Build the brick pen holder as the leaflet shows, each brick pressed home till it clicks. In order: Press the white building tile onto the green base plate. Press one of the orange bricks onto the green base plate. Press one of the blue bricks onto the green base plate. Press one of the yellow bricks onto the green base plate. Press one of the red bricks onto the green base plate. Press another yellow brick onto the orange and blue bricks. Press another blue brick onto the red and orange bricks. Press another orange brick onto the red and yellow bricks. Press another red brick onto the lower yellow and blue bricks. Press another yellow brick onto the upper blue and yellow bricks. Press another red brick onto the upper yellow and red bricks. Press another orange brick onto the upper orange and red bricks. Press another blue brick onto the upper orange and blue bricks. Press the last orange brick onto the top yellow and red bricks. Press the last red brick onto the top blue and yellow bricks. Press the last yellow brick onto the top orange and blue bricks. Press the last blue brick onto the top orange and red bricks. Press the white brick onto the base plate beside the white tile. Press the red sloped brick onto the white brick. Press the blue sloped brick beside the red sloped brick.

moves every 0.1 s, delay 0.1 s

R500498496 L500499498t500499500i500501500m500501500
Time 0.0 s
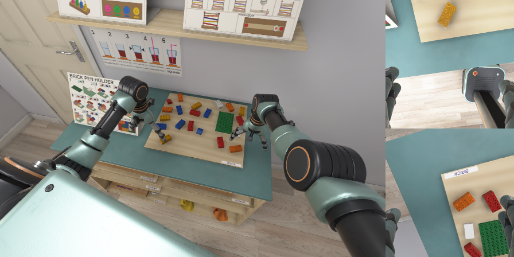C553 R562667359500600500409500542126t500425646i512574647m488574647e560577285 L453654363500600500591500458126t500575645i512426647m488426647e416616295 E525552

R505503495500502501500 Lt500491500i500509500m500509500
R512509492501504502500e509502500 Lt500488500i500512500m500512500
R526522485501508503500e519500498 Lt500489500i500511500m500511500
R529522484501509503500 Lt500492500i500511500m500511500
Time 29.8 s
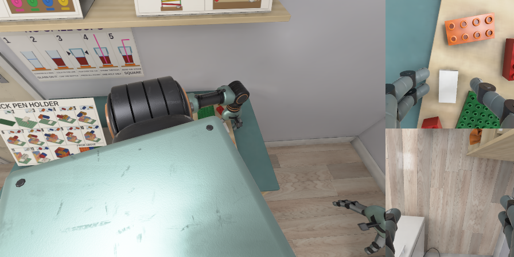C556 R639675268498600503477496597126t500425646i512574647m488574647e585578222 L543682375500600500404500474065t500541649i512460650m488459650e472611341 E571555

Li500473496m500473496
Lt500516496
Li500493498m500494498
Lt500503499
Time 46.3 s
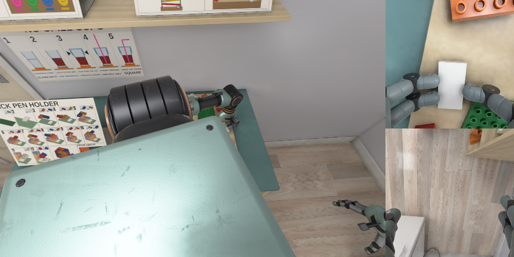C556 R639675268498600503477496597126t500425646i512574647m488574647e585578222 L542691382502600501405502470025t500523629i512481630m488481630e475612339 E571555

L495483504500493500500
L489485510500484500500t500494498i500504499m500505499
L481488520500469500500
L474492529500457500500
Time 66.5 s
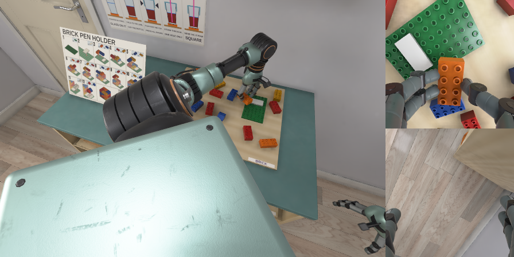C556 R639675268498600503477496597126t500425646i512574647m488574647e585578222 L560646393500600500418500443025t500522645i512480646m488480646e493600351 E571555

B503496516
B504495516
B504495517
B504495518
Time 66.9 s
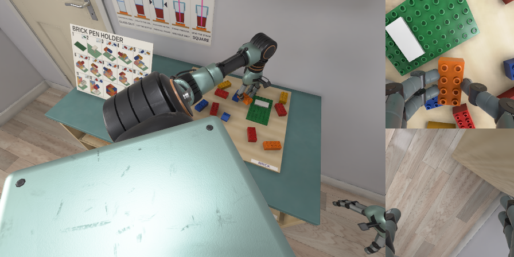C556 R639675268498600503477496597126t500425646i512574647m488574647e585578222 L560646393500600500418500443025t500522645i512480646m488480646e493600351 E571555

B504495518
B504495518
B504495517
B504496517
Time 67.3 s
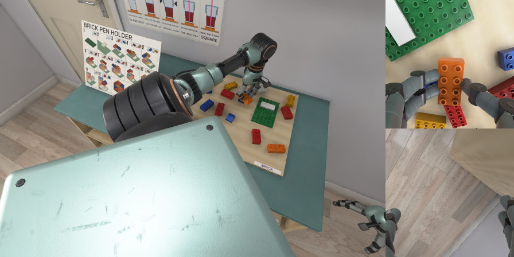C556 R639675268498600503477496597126t500425646i512574647m488574647e585578222 L560646393500600500418500443025t500522645i512480646m488480646e492600351 E571555

B504496517
B503495517
B503495516
B503496515
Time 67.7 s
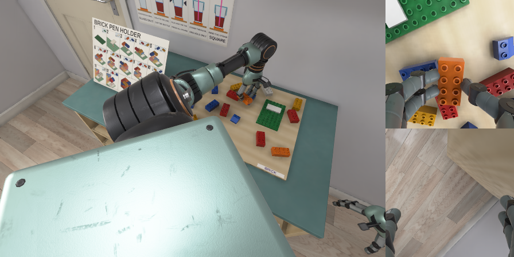C556 R639675268498600503477496597126t500425646i512574647m488574647e585578222 L560646393500600500418500443025t500522645i512480646m488480646e492600351 E571555

B503497514
B503496513
B503497511
B502497509
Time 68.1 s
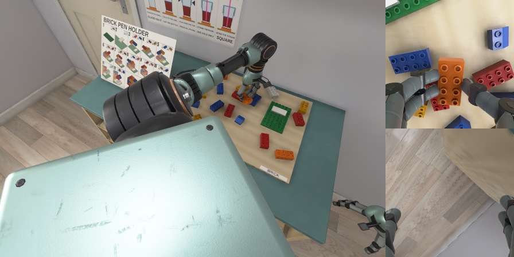C556 R639675268498600503477496597126t500425646i512574647m488574647e585578222 L560646393500600500418500443025t500522645i512480646m488480646e492600351 E571555

B501498508
B501498507
B501499505
Lt500469485i500527488m500527488 B501499503
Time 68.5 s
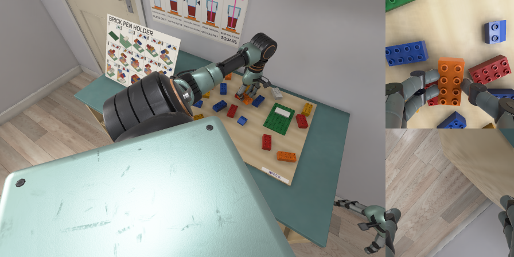C556 R639675268498600503477496597126t500425646i512574647m488574647e585578222 L560646393500600500418500443025t500522645i512480646m488480646e492600352 E571555

hold
hold
B500500502
B501499504
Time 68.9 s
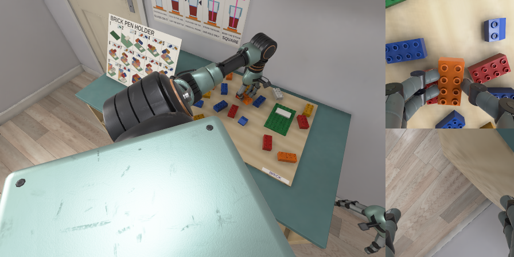C556 R639675268498600503477496597126t500425646i512574647m488574647e585578222 L560646393500600500418500443025t500522645i512480646m488480646e492600351 E571555

B501498505
B502498506
B502498507
B502498508
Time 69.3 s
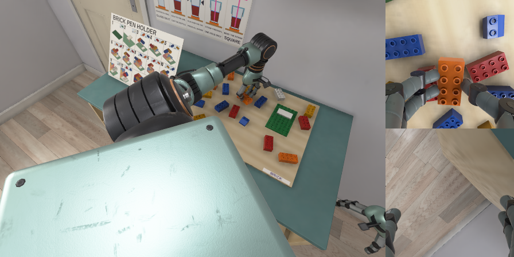C556 R639675268498600503477496597126t500425646i512574647m488574647e585578222 L560646393500600500418500443025t500522645i512480646m488480646e492600351 E571555

B501498509
B502498508
B502498507
B501498507
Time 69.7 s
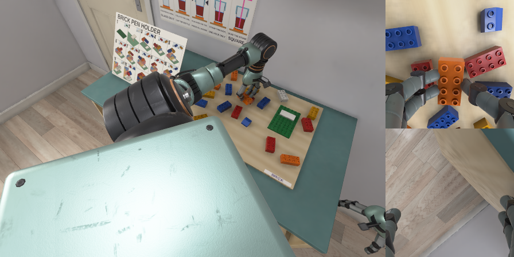C556 R639675268498600503477496597126t500425646i512574647m488574647e585578222 L560646393500600500418500443025t500522645i512480646m488480646e492600351 E571555

B501498506
B501499504
B501499502
hold
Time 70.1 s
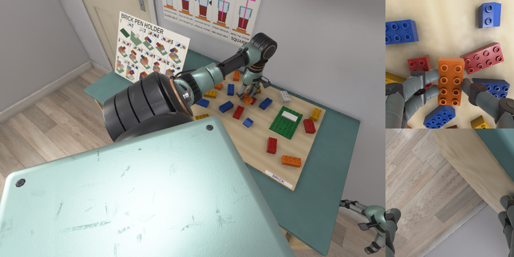C556 R639675268498600503477496597126t500425646i512574647m488574647e585578222 L560646393500600500418500443025t500522645i512480646m488480646e492600352 E571555

hold
hold
hold
hold
hold
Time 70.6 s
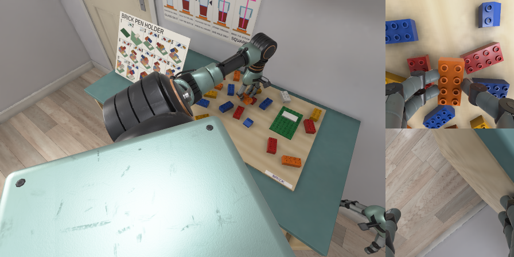C556 R639675268498600503477496597126t500425646i512574647m488574647e585578222 L560646393500600500418500443025t500522645i512480646m488480646e492600351 E571555

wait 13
R498499497
R498502496501501500500
R498506493501502501500
R498510490501503501500
R498514488501503501500
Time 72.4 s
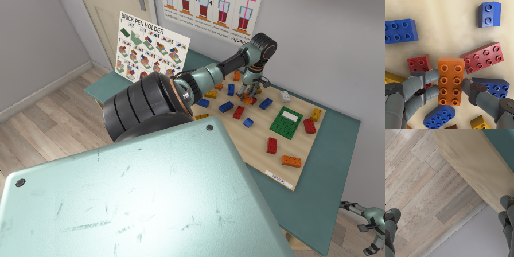C556 R639677267497600504479495598126t500425646i512574647m488574647e585579221 L560646393500600500418500443025t500522645i512480646m488480646e492600351 E571555

R498516486502504501500
R497520482502505501500e495523488
R497522479502506501500e493525486
R495526474502506501500
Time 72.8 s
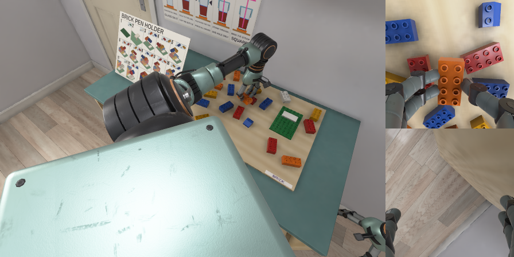C556 R639685261496600507485493599126t500425646i512574647m488574647e583588217 L560646393500600500418500443025t500522645i512480646m488480646e492600351 E571555

R494528470502507501500
R491529467501507501500
R490529464501507501500
R487531460501507500500
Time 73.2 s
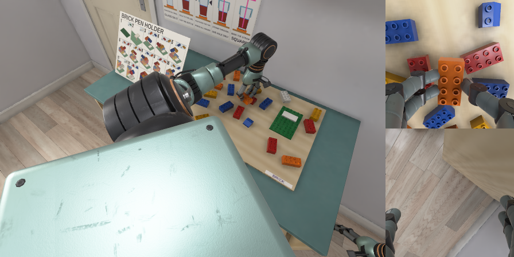C556 R636697249495599509496491599126t500425646i512574647m488574647e578601210 L560646393500600500418500443025t500522645i512480646m488480646e492600352 E571555

R485529457500507500500
R481529453499507500500
R479527451499506499500
R477524451499505499500
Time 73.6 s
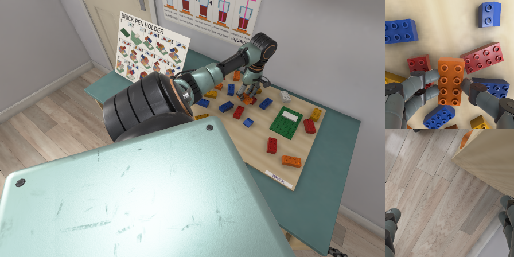C556 R630710230495599509506491599126t500425646i512574647m488574647e568615198 L560646393500600500418500443025t500522645i512480646m488480646e492600352 E571555

R474522449498505499500
R471519448498504499500
R469514450498503499500
R468510451498502499500
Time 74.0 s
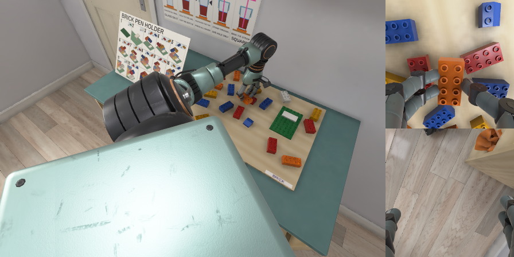C556 R619719209498600507512493599126t500425646i512574647m488574647e554626184 L560646393500600500418500443025t500522645i512480646m488480646e493600352 E571555

R467507455498501499500
R467503459497500499500
R465500461497499499500
R467496465498499499500
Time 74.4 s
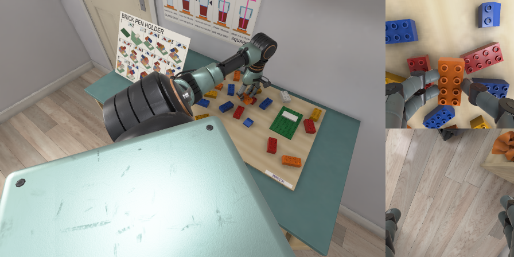C556 R605722190499600503513497599126t500425646i512574647m488574647e537630170 L560646393500600500418500443025t500522645i512480646m488480646e493600352 E571555

R468494469499498499500
R469492473499497499500
R471491478499497500500
R473490481499497500500
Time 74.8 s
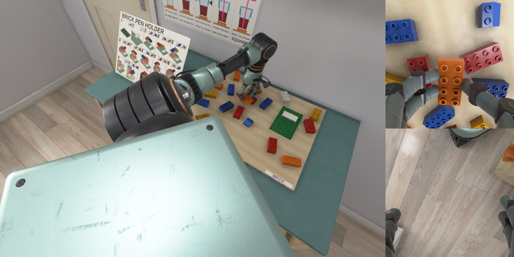C556 R591719177501600501510499600126t500425646i512574647m488574647e523629157 L560646393500600500418500443025t500522645i512480646m488480646e493600352 E571555

R475490485499497500500
R477490487499497500500
R480490490500497500500
R483491492500497501500
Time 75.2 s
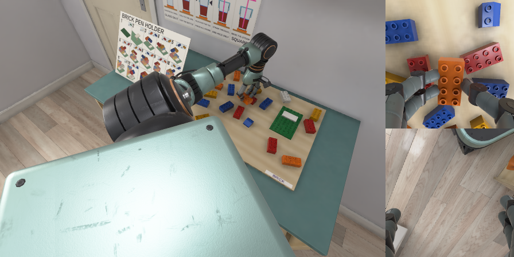C556 R581715171501600500505500600126t500425646i512574647m488574647e513625148 L560646393500600500418500443025t500522645i512480646m488480646e493600352 E571555

R486493494500497501500 Lt500470486i500527487
R490494496
R492496497
R496498498
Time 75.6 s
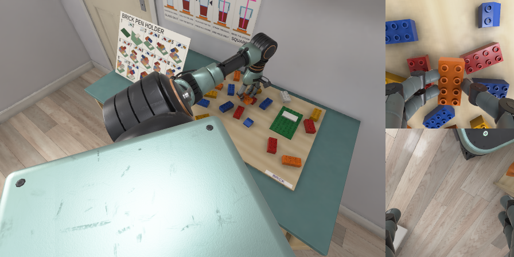C556 R576712169500600500502500600126t500425646i512574647m488574647e508622144 L560646393500600500418500443025t500522645i512480646m488480646e493600352 E571555

hold
hold
L506499492500498500500
L514500483500496500500
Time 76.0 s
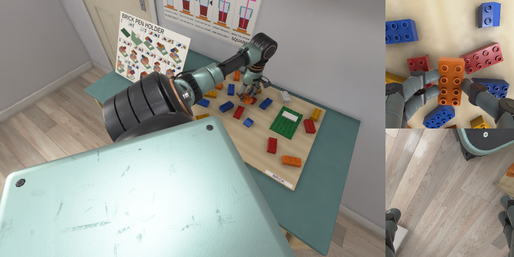C556 R575712169500600500502500600126t500425646i512574647m488574647e507622143 L560646393500600500418500442025t500522645i512480646m488480646e493600352 E571555

L526500470500493500500
L535500460500490500500
L540501454501488500500
L541502454501488500500
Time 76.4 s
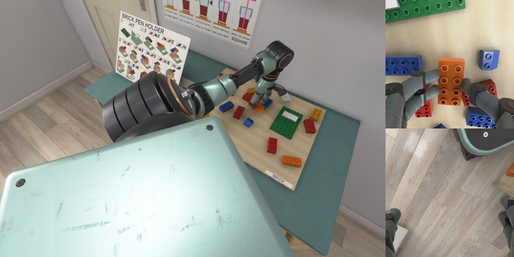C556 R575712169500600500502500600126t500425646i512574647m488574647e507622143 L573646379500600500426500433025t500522645i512480646m488480646e502606345 E571555

L540503454500488500500
L536504458500489500500
L527506469500492500500
L517507480500495500500
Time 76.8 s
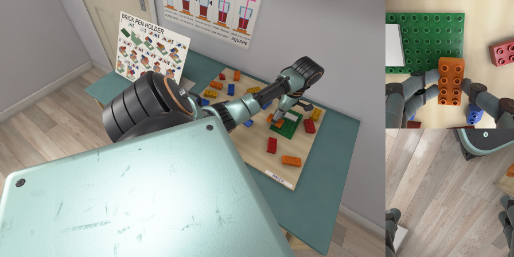C556 R575712169500600500502500600126t500425646i512574647m488574647e507622143 L589648361500600500438500422025t500522645i512480646m488480646e518611331 E571555

L507508491
R499499500500499500500 L501506498500499499500
L499504500
hold
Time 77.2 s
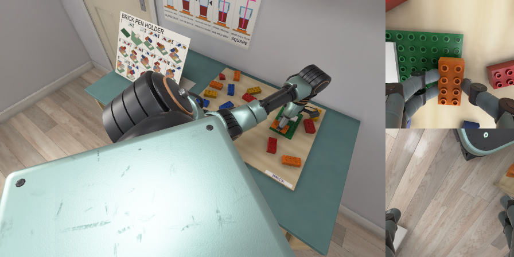C556 R575712169500600500501500600126t500425646i512574647m488574647e507622143 L592652358500600500441500419025t500522645i512480646m488480646e522612326 E571555

hold
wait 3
L499499501
hold
hold
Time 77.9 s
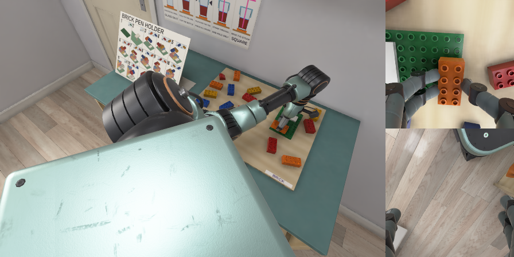C556 R575712169500600500501500600126t500425646i512574647m488574647e507622143 L592652358500600500441500420025t500522645i512480646m488480646e522612326 E571555

hold
L499501499501500500500
L499502499503500499500
L499503499
L499503499
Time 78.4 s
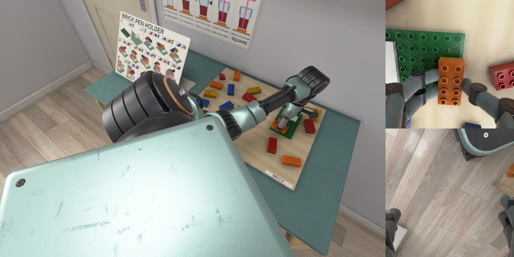C556 R575712169500600500501500600126t500425646i512574647m488574647e507622143 L592653358501600502441502420025t500522645i512480646m488480646e521613325 E571555

L499507500
L499511500
L499514500501500500500
L499518500501500500500
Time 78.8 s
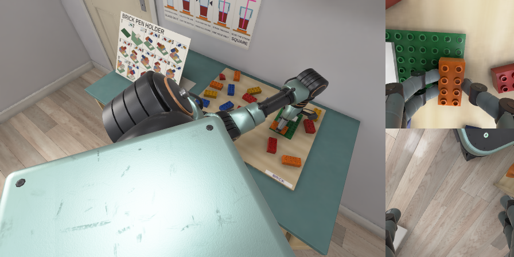C556 R576712170500600500501500600126t500425646i512574647m488574647e508622144 L593654359502600503441503420025t500522645i512481646m488480646e522614325 E571555

L499516500501500499500t500467484i500525490m500525490
L499515499501500499500
hold
L499515500
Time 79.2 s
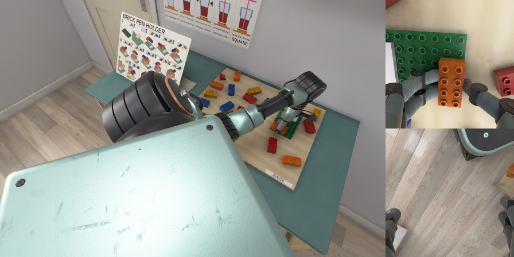C556 R576712170500600500501500600126t500425646i512574647m488574647e508622145 L593655359504600506441507420025t500523645i512481645m488481645e521615325 E571555

hold
hold
L499509500498500502500t500482494i500513496m500513496
L499503500t500501500i500501500m500501500
L499500500498500502500t500502500i500499500m500499500
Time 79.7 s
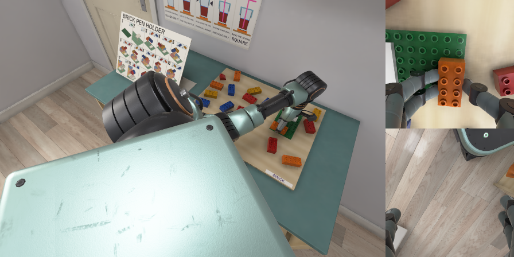C556 R576712170500600500501500600126t500425646i512574647m488574647e508622144 L593655359503600505441506420026t500523645i512480646m488480646e521614325 E571555

L499498500498500502500t500502500i500498500m500498500
L499496499t500503500i500497500m500497500
L499494499
L498485499m500498500
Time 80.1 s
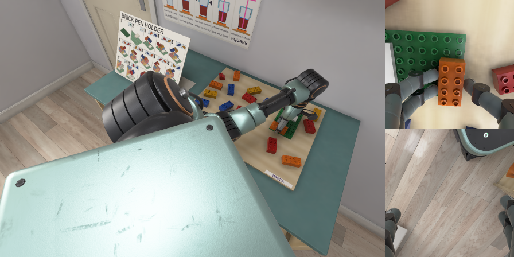C556 R575712169500600500501500600126t500425646i512574647m488574647e507622143 L592654358501600503440503420032t500527645i512477646m488477646e521614325 E571555

L498477501500501500500t500499500i500497500m500497500
L493476504500507500500t500500501
L485482509500515500500i500497500m500497500
L472489517499528500500t500501500
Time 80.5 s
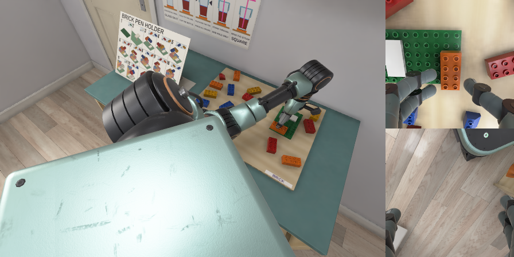C556 R575712169500600500501500600126t500425646i512574647m488574647e507622143 L590646359501600503435503424036t500527646i512475646m488474646e521612327 E571555

L461493523499540501500i500499501
L456496526499545501500i500499501
L456498526499546500500
L456500527499546500500
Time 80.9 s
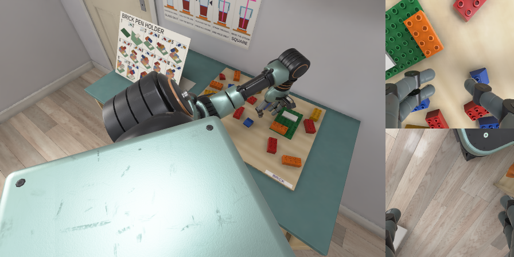C556 R575712169500600500501500600126t500425646i512574647m488574647e507622143 L574643369501600501404502473038t500528645i512473647m488473646e507611338 E571555

L458502526500545501500
L456503526500546501500
L456504525500546501500
L458504525500545501500
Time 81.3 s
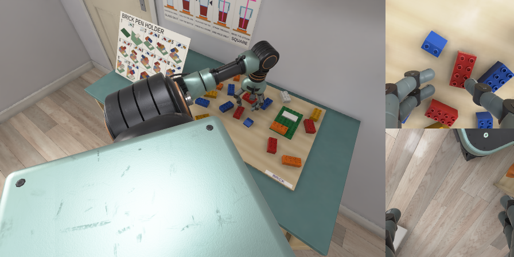C556 R575712169500600500501500600126t500425646i512574647m488574647e507622143 L556645380501600500408501538038t500528645i512473647m488473646e485602351 E571555

L461503524500542501500
L470502518500532500500
L482502509500519500500
L491501504500510500500
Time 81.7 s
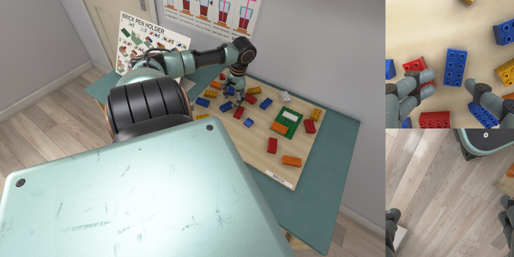C556 R576712169500600500501500600126t500425646i512574647m488574647e508622143 L542647389500600500440500580038t500528645i512473647m488473646e469586359 E571555

hold
hold
hold
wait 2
L500499498
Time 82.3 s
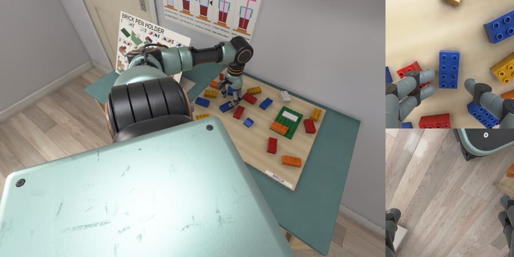C556 R576712169500600500501500600126t500425646i512574647m488574647e507622143 L541647390500600500445500583038t500528645i512473647m488473646e467583360 E571555

hold
hold
hold
L498503498
L497508496
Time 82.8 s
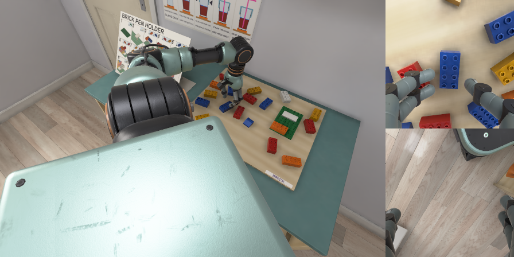C556 R576712169500600500501500600126t500425646i512574647m488574647e507622143 L541647390500600500445500583038t500528645i512473647m488473646e467583360 E571555

L498513497
L499516498t500496500i500505499m500503500
L499514499m500504500
L499511499t500495500i500505500
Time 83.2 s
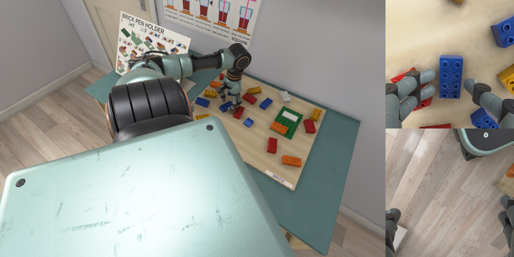C556 R576712169500600500501500600126t500425646i512574647m488574647e507622143 L540653389500600500445500583035t500526645i512475646m488474646e467587358 E571555

L499505499t500496500i500504500m500504500
Lt500501500i500504500m500504500
Lt500501500i500499500
Lt500493498i500504499m500503499
Lt500479492i500513495m500511496
